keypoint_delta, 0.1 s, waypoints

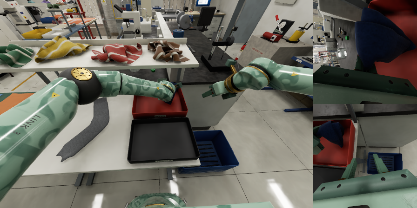R 261 344 377, -17 84 51, 95 1 31, 50. L 26 414 507, -5 58 81, 3 82 -58, 8. Base. Head -3 48. Camera 505, 0 74 67, 100 0 0

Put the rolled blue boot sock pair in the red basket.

R500500500499500499499500499 L500503505500495504500502498 B500501500 E499500
